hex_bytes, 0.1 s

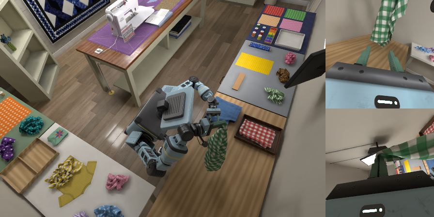R 250 868 484, 96 10 27, -8 99 -7, 2. L 322 1334 755, -5 7 -100, -100 1 5, 51. Base. Camera 1576, -6 82 56, 100 8 0

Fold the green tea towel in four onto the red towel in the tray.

8027FC80080A7FA7B5FCD80D7FD7FF800800800891800800800
